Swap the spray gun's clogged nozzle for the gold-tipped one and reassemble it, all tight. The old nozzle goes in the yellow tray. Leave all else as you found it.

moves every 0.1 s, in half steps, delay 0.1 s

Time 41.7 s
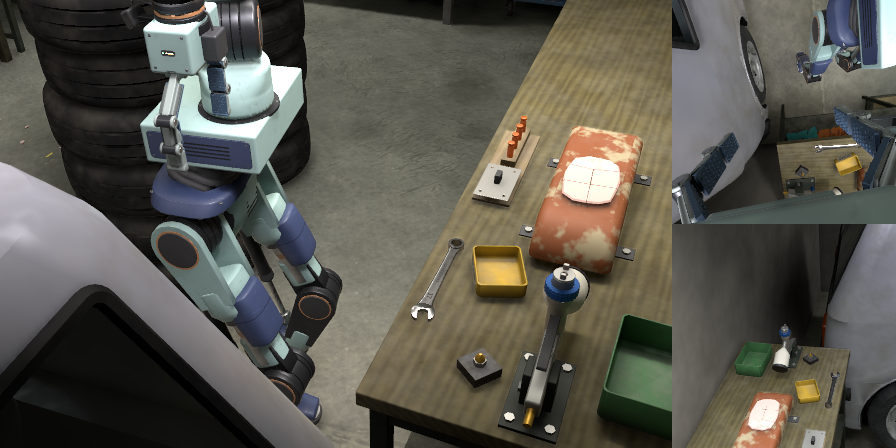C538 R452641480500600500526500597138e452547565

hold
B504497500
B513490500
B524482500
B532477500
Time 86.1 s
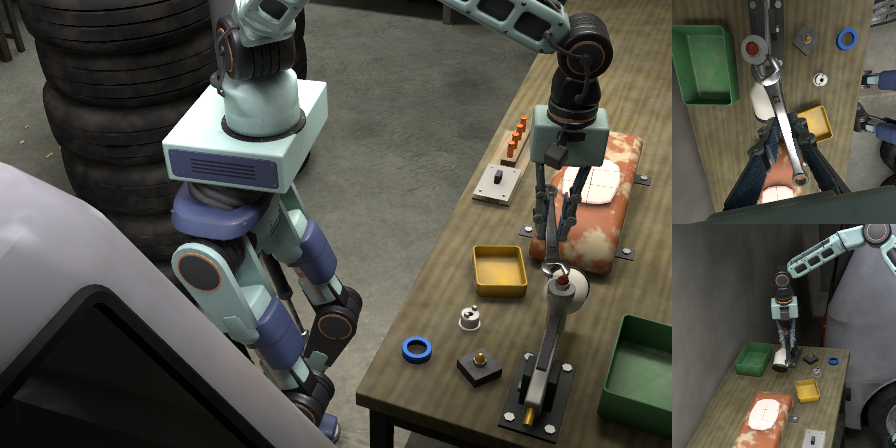C538 R576679477500600500401500517018e497575494

R502500484
R500500480
R502500479
R502498479499500499500
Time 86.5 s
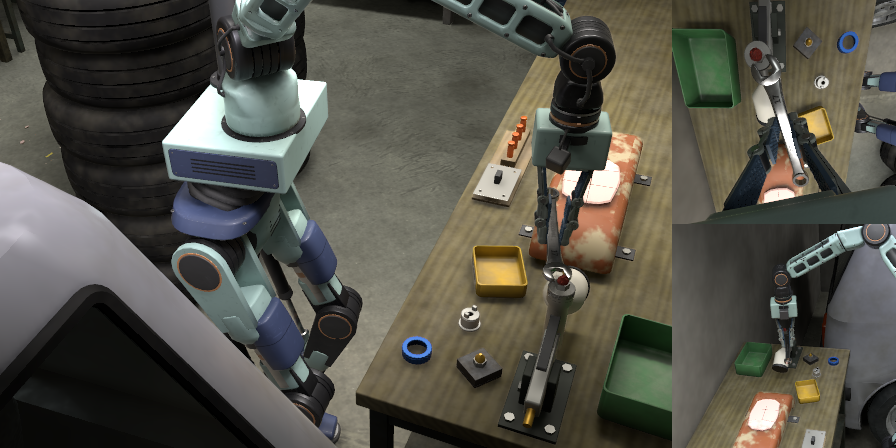C538 R576680473500600500401500517018e497576493

R500500483
R500500489
hold
R500498500
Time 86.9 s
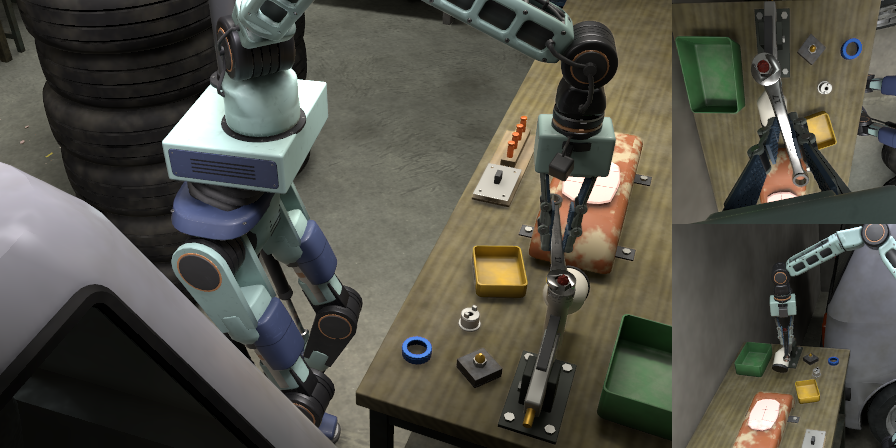C538 R576680470500600500401500517018e497577492

hold
hold
hold
R496500501500494500500
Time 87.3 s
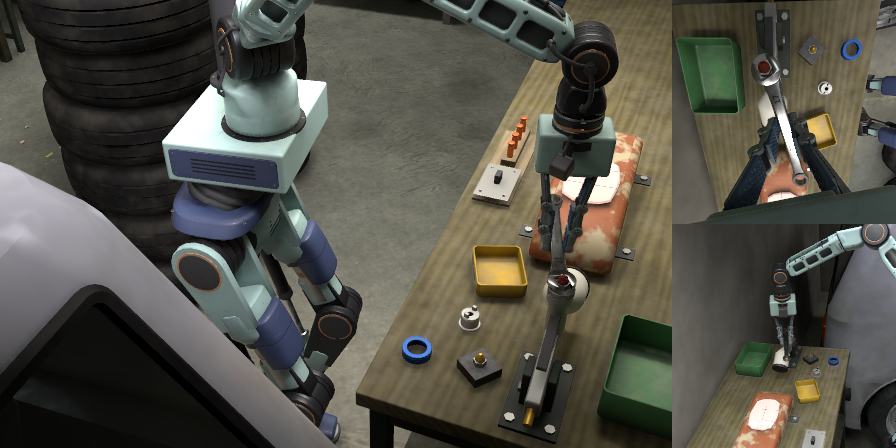C538 R576680470500600499401500517018e497577492

R490500501500488500500
R486498500500482500500
R480498500501474501500e482502490
R477498499501470501500e479502490
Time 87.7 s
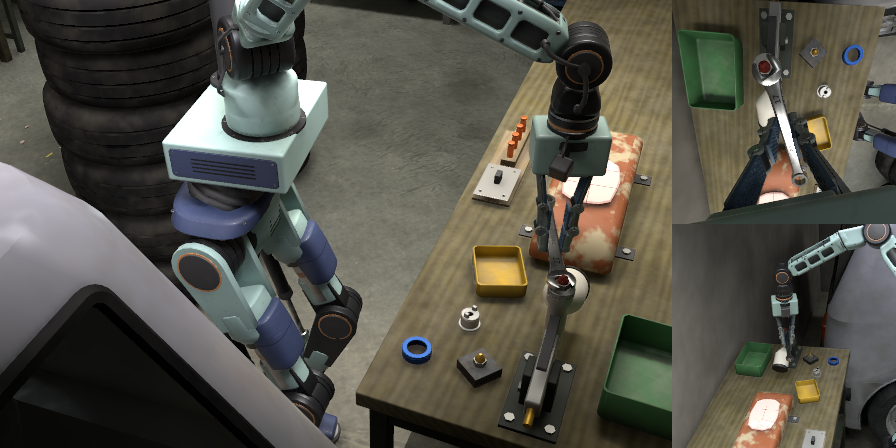C538 R574680471501600500400501505018e494576491

R476500498500470503500e480500491
R476500498500470503500
R476500495500470503500
R478500494500472503500
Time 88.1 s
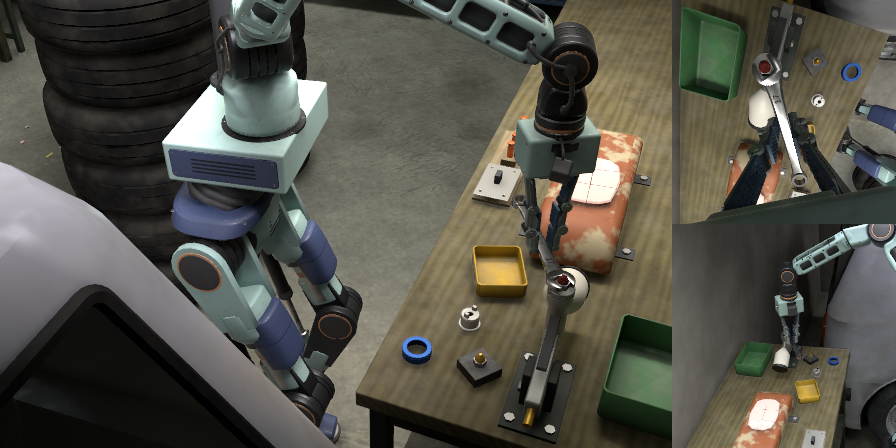C538 R570680470501600500401501484018e490576490

R478500494500472503500
R479500492500472503500
R479500492500476503500
R487500495500486503500
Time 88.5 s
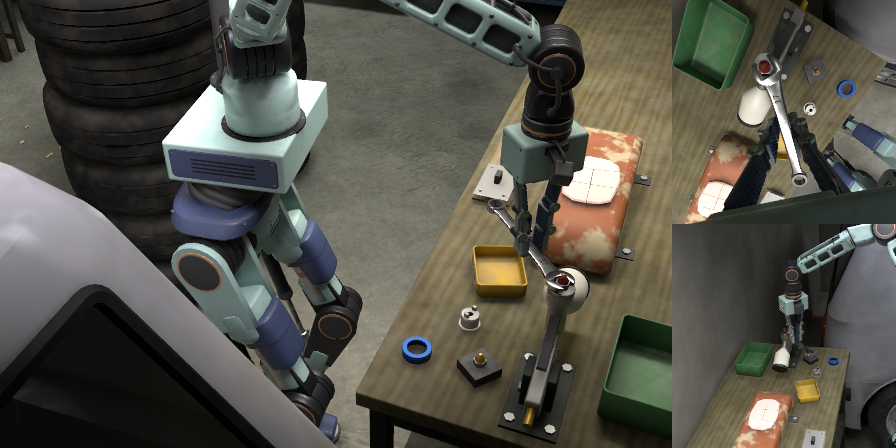C538 R566680469501600500407501464018e486576488

hold
hold
R493500510
R484500521500504500500
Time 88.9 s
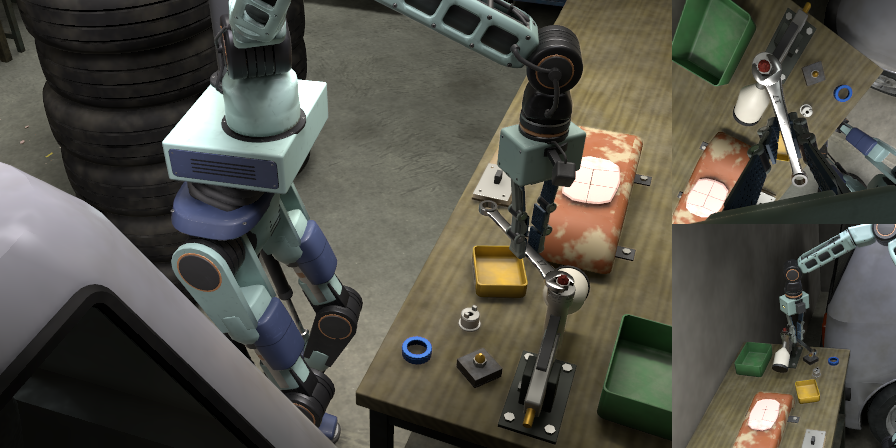C538 R565680469500600500408500461018e486575489

R478498529
R472498532500506500500
R467498540500516500500
R459498550500528500500
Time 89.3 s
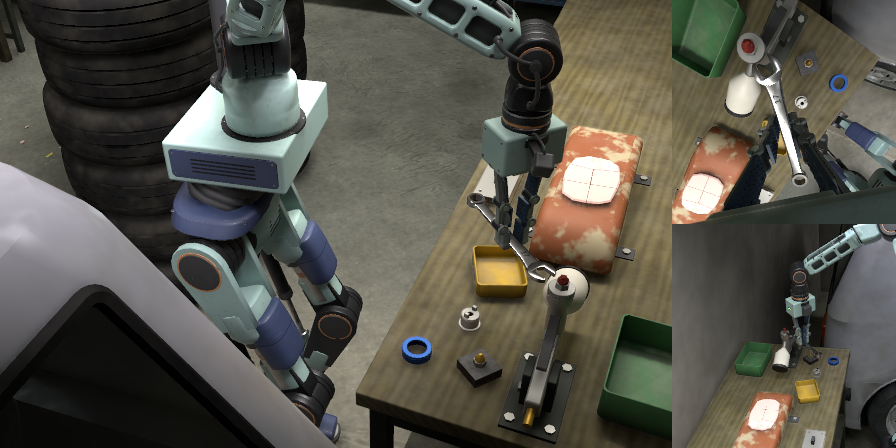C538 R559680477500600500405500468018e482570494

R449502557500534500500
R442508561501536501500
R443522560501536501500
R449540557501536501500
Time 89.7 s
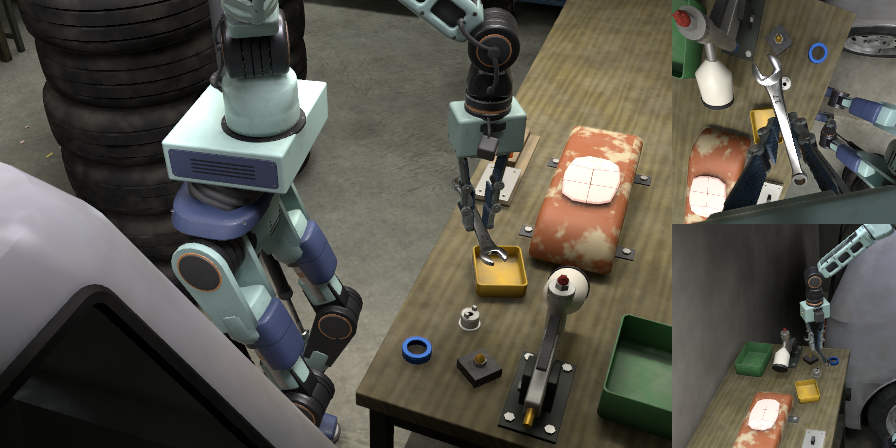C538 R547682489500600499400500494018e477561505

R458556546503534500500
R467570535501534499500
R477578525500534500500
R484584518500534500500
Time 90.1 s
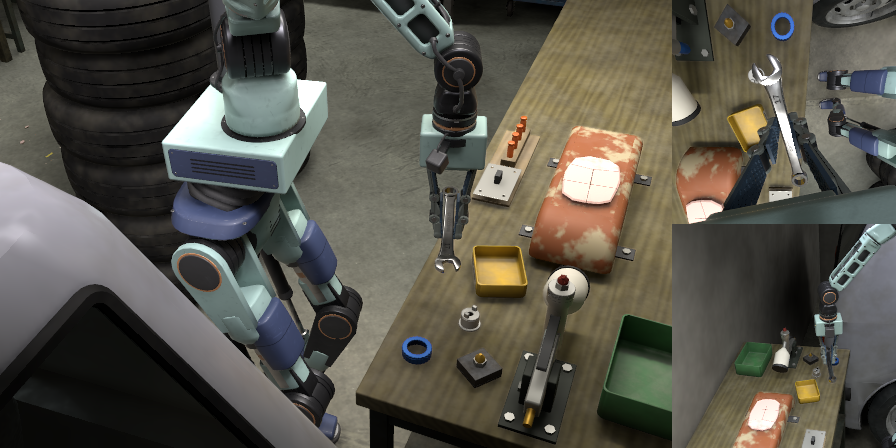C538 R539697497500600500402500520018e482561506

R493584510500534500500e552534470
R496584504500532500500e557538470
R497576503500520500500
R499564501
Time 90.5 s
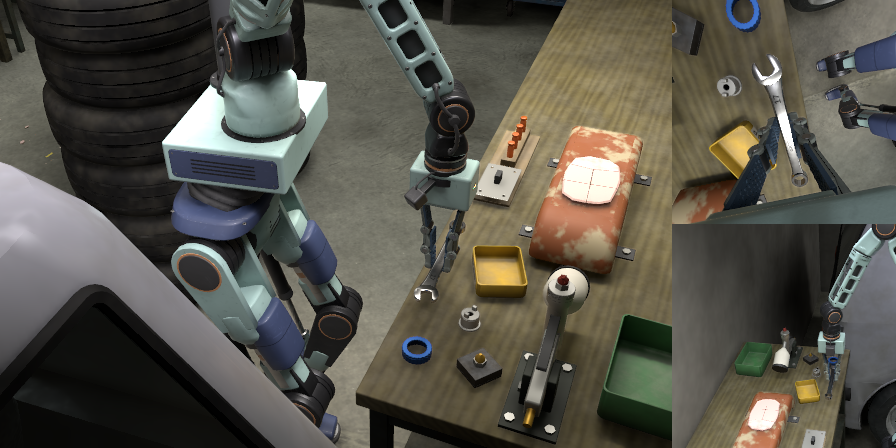C538 R538715499500600500409500541018e494569500

R500542500
R500524500
R500510500
hold
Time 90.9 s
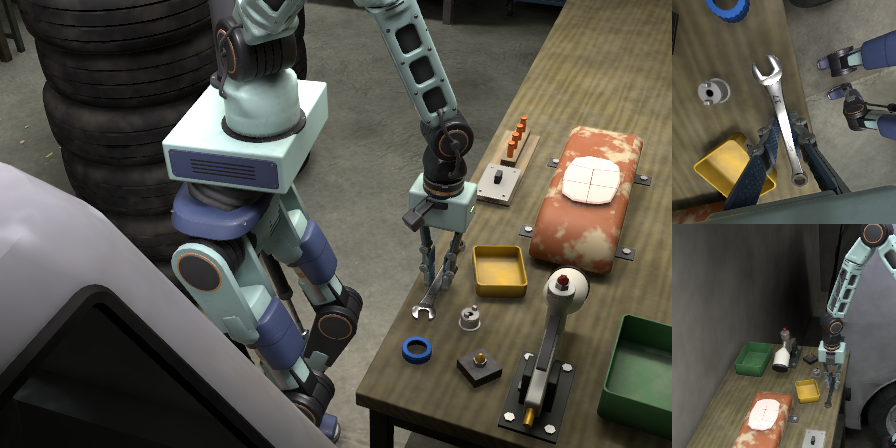C538 R538722499500600500409500541018e499572498

hold
R500502500500500500513
hold
hold
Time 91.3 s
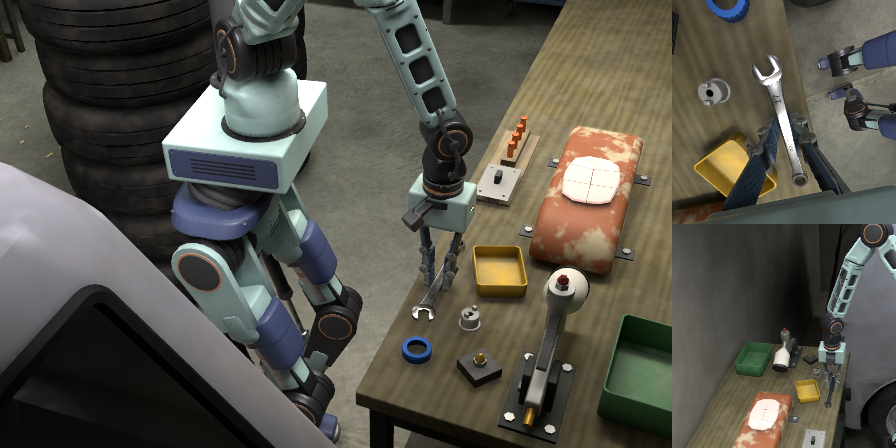C538 R538722499500600500409500541027e499572498

hold
hold
hold
R500484500
R500462500500504500500
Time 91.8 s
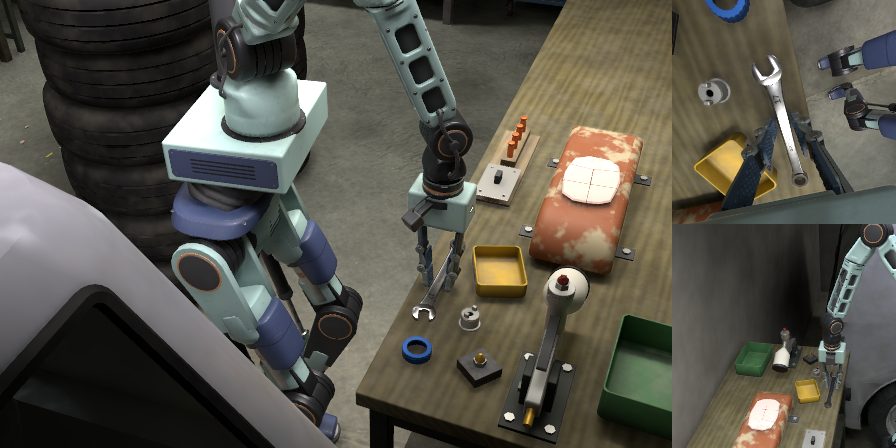C538 R538721499500600500409500541031e498572499

R502430496500516500500
R506406492500530500500
R510398485500538500500
R518400475501540501500
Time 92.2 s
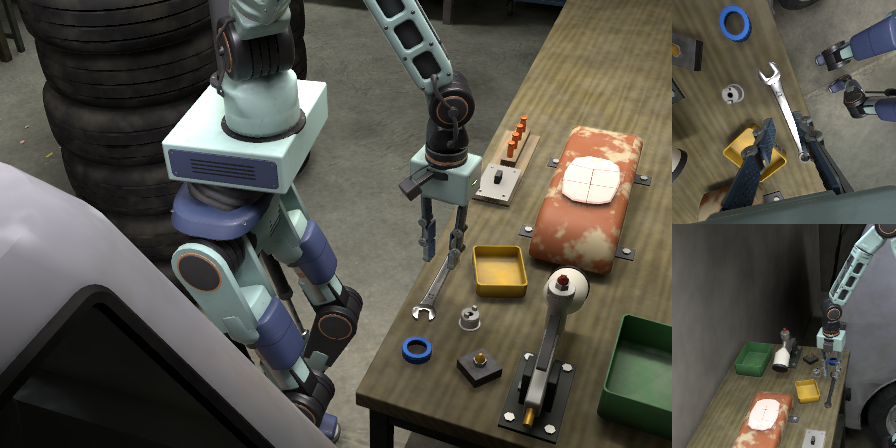C538 R539702497500600499418501558031e487562507

R528402462501540501500
R536412451501538499500
R544424439501540499500
R550436430501540501500
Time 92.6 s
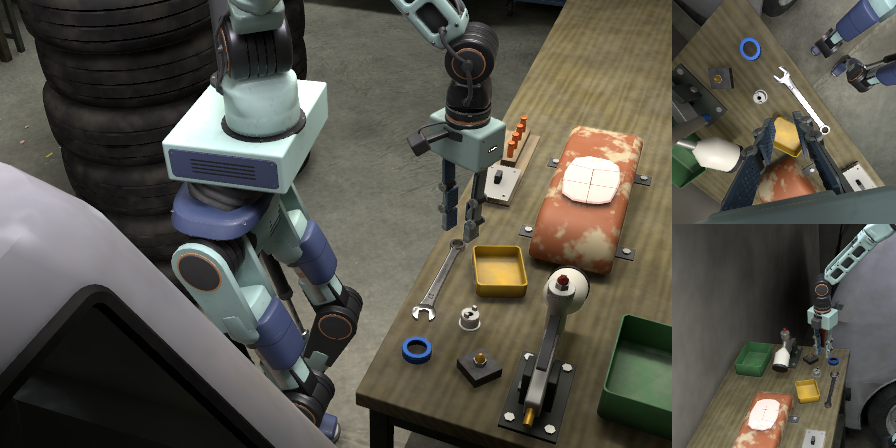C538 R546683487501600500439501579031e482558512

R558448422500540500500e522522465
R560462418500538500500
R560474415500538500500
R561484414499540499500
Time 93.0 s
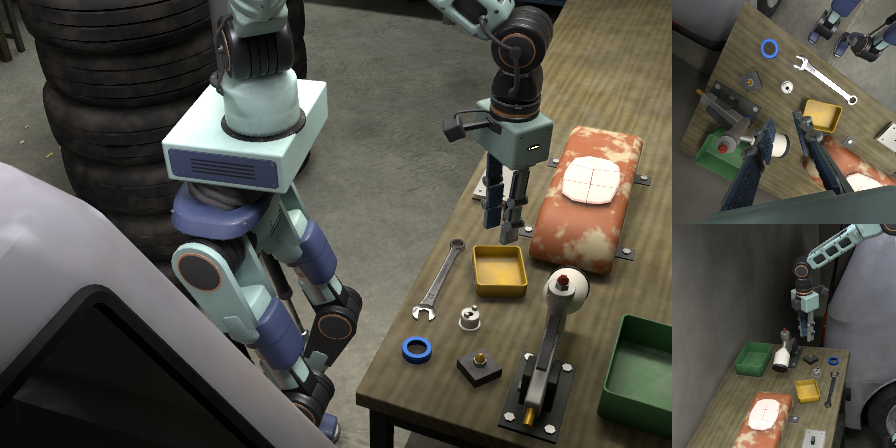C538 R559674469499600501465499594031e489564503

R564490414499540499500
R560494418499538499500
R547498436499538499500
R531500457499540499500
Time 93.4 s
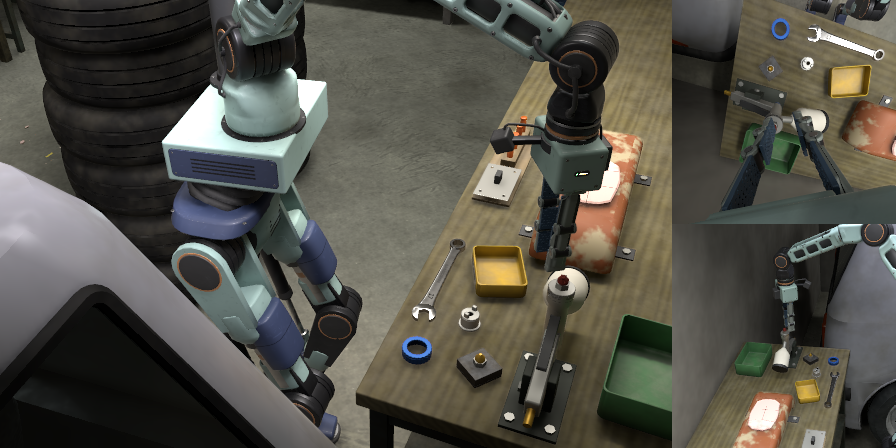C538 R572673452499600501494499600031e500576495

R516498479497550497500
R504500493497562500500
R500500500497584500500
R501500501499600499500
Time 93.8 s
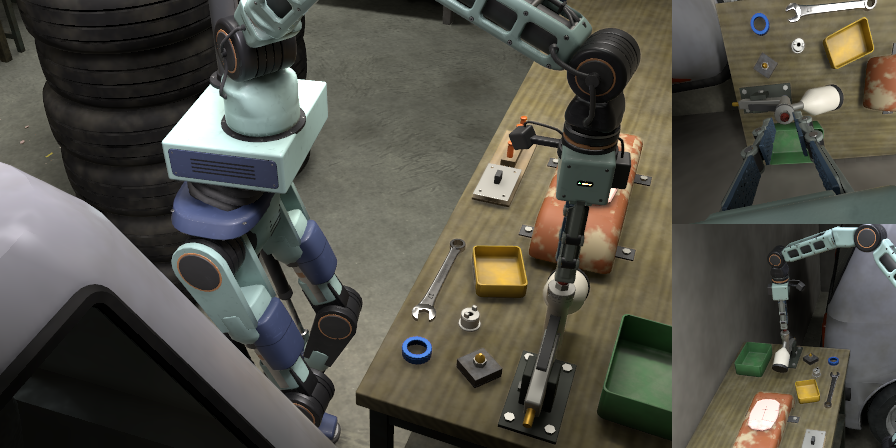C538 R574673450500600500541500591031e504577497

R499500501500608497500e510492516
R500500500500612497500
R500500500500610500500
R500498500500610500500
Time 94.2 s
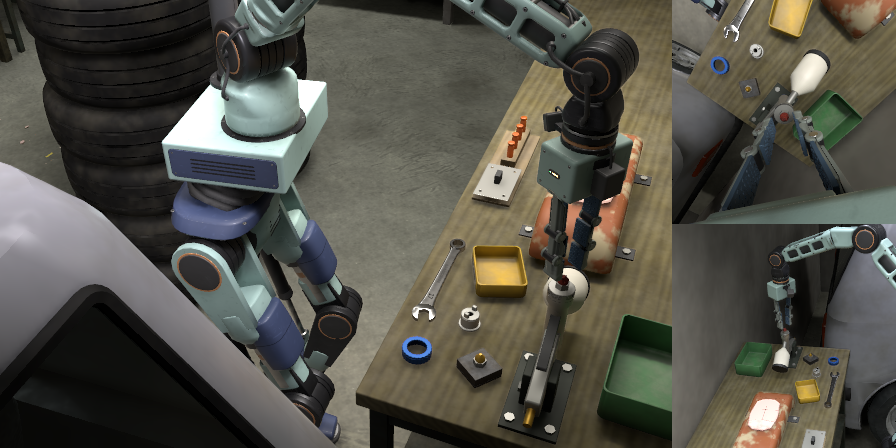C538 R574673450500600500595500532031e507575501

R500498500500610500500
R500500500501610499500
R500500500500608497500
R500500500500610500500e512498516
